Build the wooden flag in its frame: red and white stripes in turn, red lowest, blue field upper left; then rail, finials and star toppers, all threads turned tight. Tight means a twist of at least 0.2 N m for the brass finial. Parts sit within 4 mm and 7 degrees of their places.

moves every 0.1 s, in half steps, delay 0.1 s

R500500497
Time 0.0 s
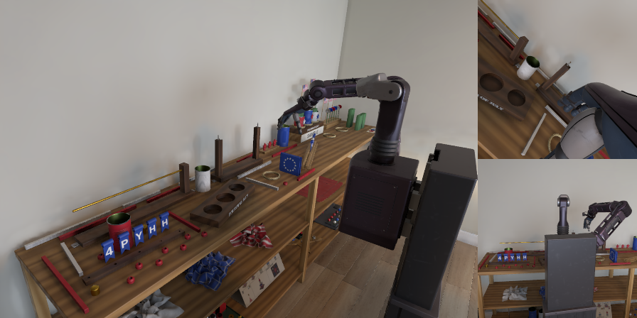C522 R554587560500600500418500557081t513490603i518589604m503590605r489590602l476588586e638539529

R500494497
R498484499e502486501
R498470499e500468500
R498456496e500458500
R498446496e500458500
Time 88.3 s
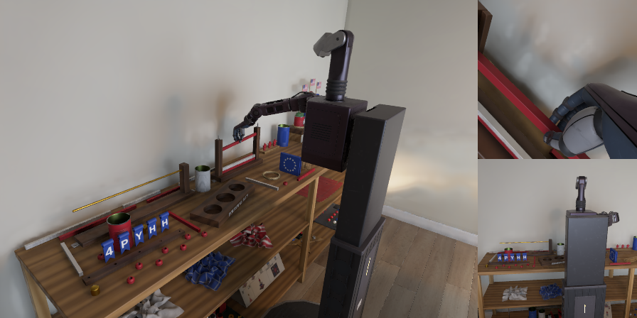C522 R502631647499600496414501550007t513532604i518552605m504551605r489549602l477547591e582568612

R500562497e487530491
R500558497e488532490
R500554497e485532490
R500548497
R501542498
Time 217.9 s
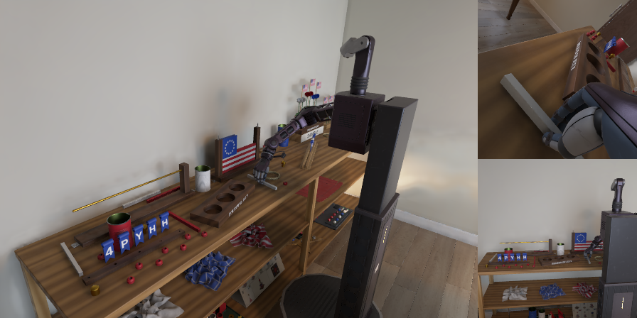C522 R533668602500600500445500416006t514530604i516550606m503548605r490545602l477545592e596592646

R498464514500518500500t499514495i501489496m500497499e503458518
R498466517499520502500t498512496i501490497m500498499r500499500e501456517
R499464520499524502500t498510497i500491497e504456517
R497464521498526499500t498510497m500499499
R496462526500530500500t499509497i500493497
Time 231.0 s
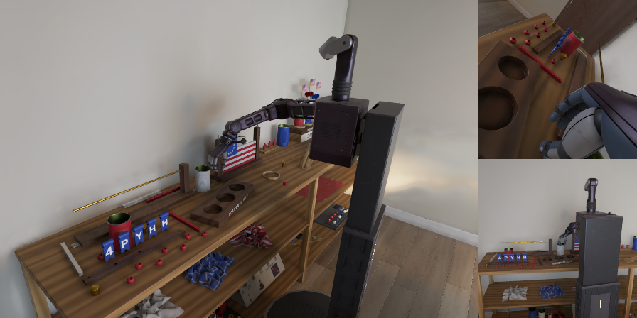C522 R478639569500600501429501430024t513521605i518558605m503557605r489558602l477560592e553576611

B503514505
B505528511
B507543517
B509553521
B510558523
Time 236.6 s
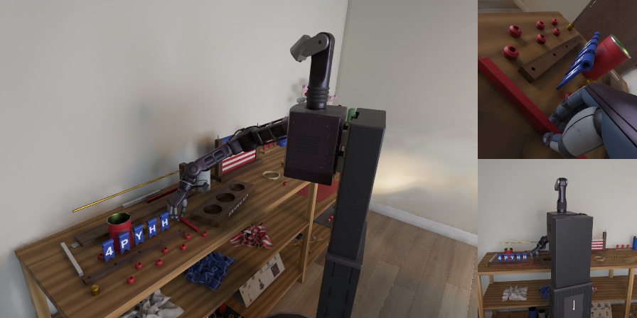C522 R442670516500600500439500421007t514530604i519549605m504549604r489547602l477546592e511598555

R510460522498512501500t501520492i498486495m500495499e511460544
R517456532498516501500t501518493i498488496
R520454540498520501500t500516494i498489496m500496498
R523452547498524501500t500513495i498491496m500497498r500497499
R527448554498528501500t499510497i499492497m500499499
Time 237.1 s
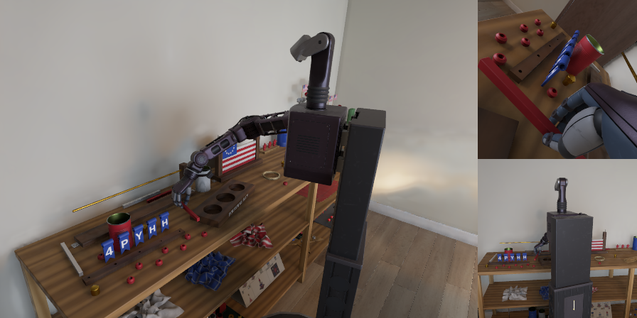C522 R446659524499600499428498431007t514529604i518549606m503548605r490546602l477546592e514588567

R529444560498532501500t499508497i499493497r500498499
R531442563498534501500t499510497i500491497
R532438568498536501500t499512496
R534436571498536501500t500516494i500489496m500497499
R535436573500538500500t500517494e564462544
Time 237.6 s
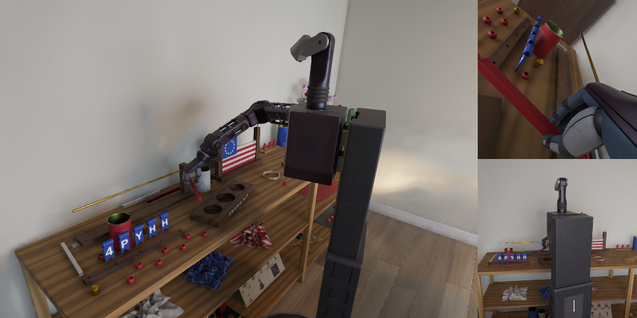C522 R453643542496600499411496455008t513528604i518549605m503548604r490546602l477546592e527574582

R535436573500538500500t500518494i499488496m500496499l500499500
R538438573499536503500r500497499
R540438577499534503500t500516494i499489496m500497499
R543442580500532500500t500513496i499491497m500498499
R544444582500532500500t499510497i499493497m500499499r501498499
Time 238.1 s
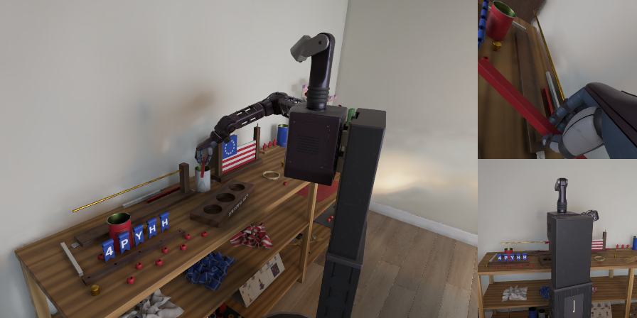C522 R463627563494600499401494487007t513528604i518548606m503548605r489546602l477545592e546566592

R547448582501530502500t499508498i499494498e573476515
R548450581501528502500t499506498i499495498m501500500
R547450579501528502500t499506498r500499500
R545452576501528502500
R541456571501526502500t499509497i500495498
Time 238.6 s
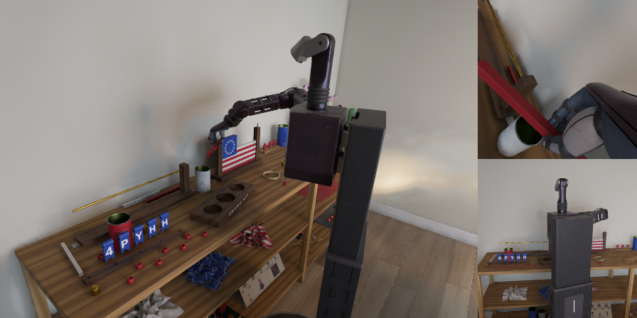C522 R476613585492600502401492515009t512527605i517548605m504548605r490546602l477545592e565561596

R537460564500524500500t500511497i500494498m500499500r500498499
R531466552500520500500t501513496i500493497m500498499
R523474540503514501500t501514496i500492497r500497499
R513484523503508501500t501513496
R505494507
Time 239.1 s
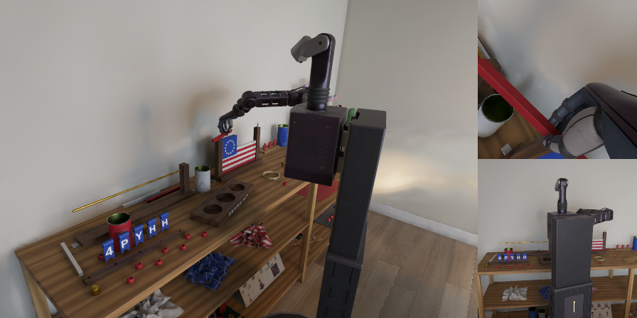C522 R484604600492600504406491532008t512528604i518548605m504548605r489546602l477545592e577561596

hold
hold
hold
Rt500512496
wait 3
B499496496
R499500498 B498487484
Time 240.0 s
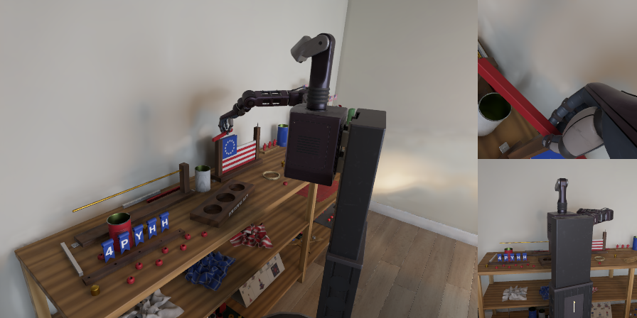C522 R485604601492600504406491533008t513528604i518548605m504548605r489546602l477545592e577561596

B496475468
B494464455
B492457447
B491455444
B492459448
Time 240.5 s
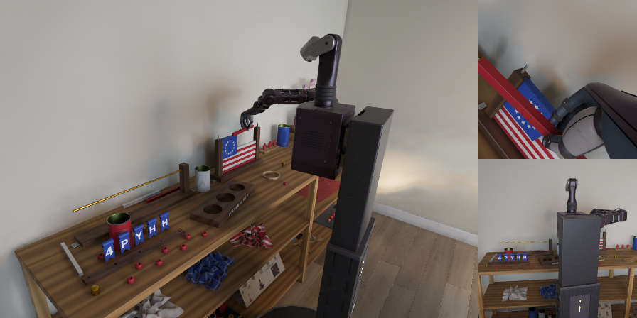C522 R515604627493600505412491546008t513528604i518548605m504548605r489546602l477545592e602561606

B494468459
B497479473
B499492489
hold
R494500495
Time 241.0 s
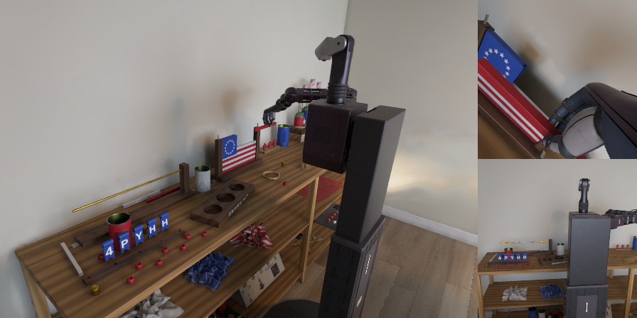C522 R539604642493600506417491556008t513528604i518548605m504548605r489546602l477545592e627561614

hold
hold
hold
hold
hold
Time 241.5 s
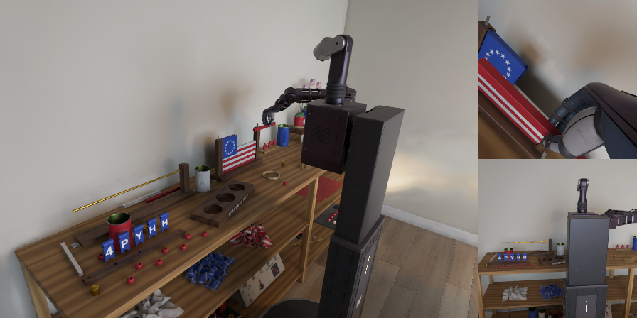C522 R539604642493600506417491556008t513528604i518548605m504548605r489546602l477545592e627561613

hold
hold
R497500500
R488502511503500503500
R476506522505500504500
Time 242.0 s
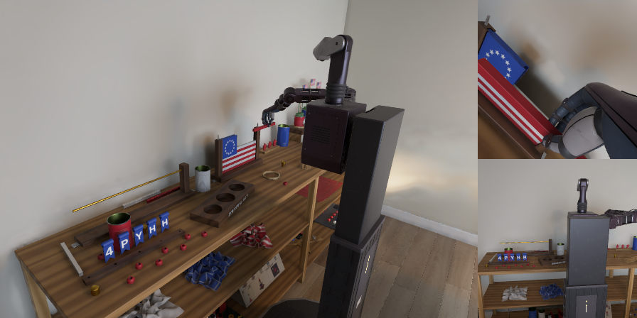C522 R538604642493600506417491556008t513528604i518548605m504548605r489546602l477545592e627561613

R465510531508500507500i499493498m500499500r501496498
R459512539509500508500
R452514546511500509500
R450514549511500509500t500510497r500498499
R452512546511500509500t500509497
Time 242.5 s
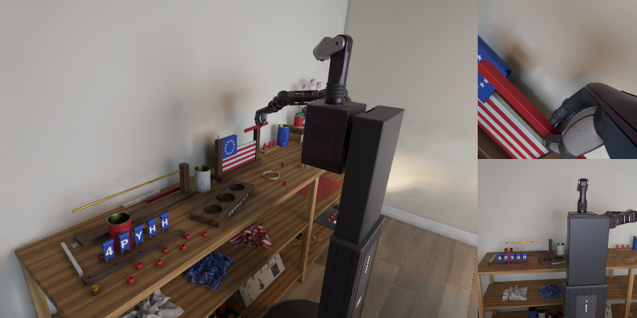C522 R528608653486598513418482554008t513528604i518549606m504548605r490546602l477545592e618562616

R456512542509500508500t500508498i500494498
R463510534508502507500m499500500
R468510528508502507500t500508498e463500503
R476508522t500507498r500499499e472502502
R481506516504500501500i499495498m500499499e479506500
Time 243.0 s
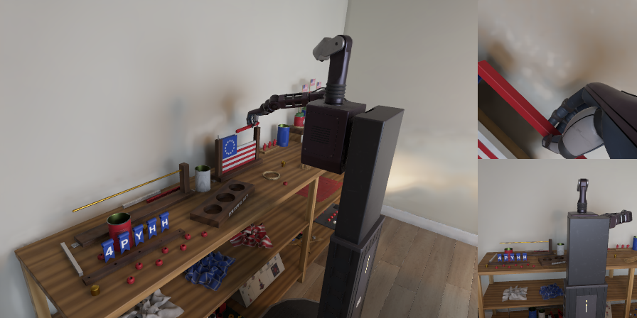C522 R517611663481596520420473553009t513527605i518548606m503548605r489546602l477545592e606563618

Rt500506498i499496498r500499500e486502501
Rr501500500
R500496497t500509497i500495498
Rt501513496i500492497m500498499r500498499
R500500497t501518494i500489496m500496499
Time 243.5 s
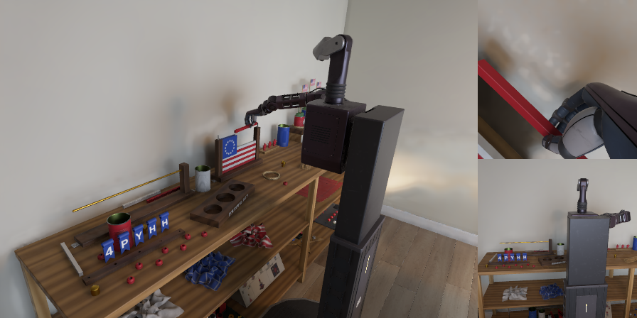C522 R515612665481596521420472553008t513527604i518548605m503548605r490547602l477545592e603564618

R500506497500500503500t501519493
R500510494500498506500
R501512496t501516494
R501510496t501514496i499491497m501497499
R498506493t500512496i499492497m501498499r501498499
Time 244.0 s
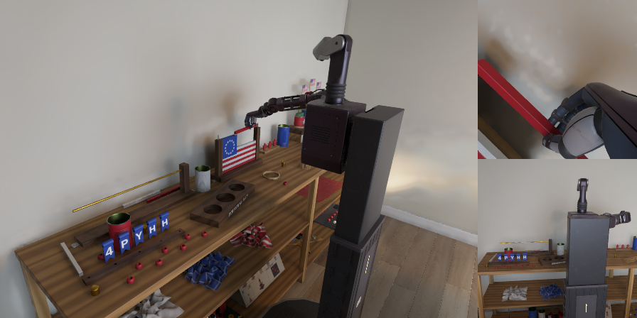C522 R515614665478595521420470552007t513528604i519548605m503548605r489547602l477545592e604565618

R495504490t500511497i499493498
R496502489499500502500t500509497i499494498m500499499
R498502490t500508498i499495498r500499499
R501504493496500502500t500507498
R501504493m500499500
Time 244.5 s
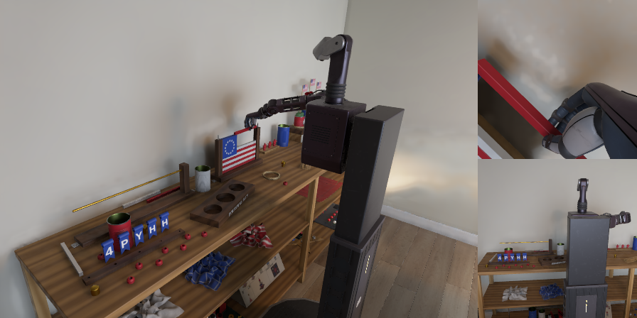C522 R515616664477595520420470553008t512527605i518548605m504548605r490547601l477545592e604566618

R504502493497500500500t501509497i500494498r500501500
R507502492497500497500t501511497i500493498
R504502495491500489500m500498499
R500500500484500481500t501511497i499492497
R497502503483500477500t501509497i499492497
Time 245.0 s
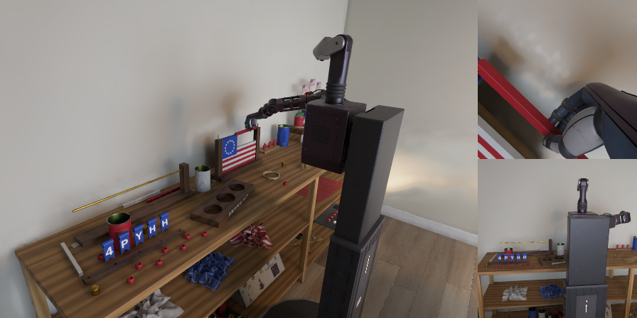C522 R516617663482597513419477554008t512528604i518549606m503549605r489548601l477545592e603566618

R495502503483500480500t501508498i499493498
R495504503483500480500t501507498
R495504503485500484500m500498499
R497500500489500491500
R500498497t500507498i500494498m500499500r500501500
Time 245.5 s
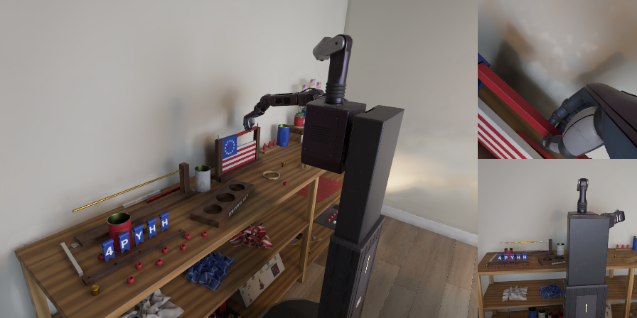C522 R515618664499600498417500556008t513527605i518548606m503548605r489548601l477545592e592564617

R500498497
hold
R500500497t500506498i499495498
R500512497
R500526497t500505499i499496499m500500499r500501501
R501536498499500502500t501508498i500495498
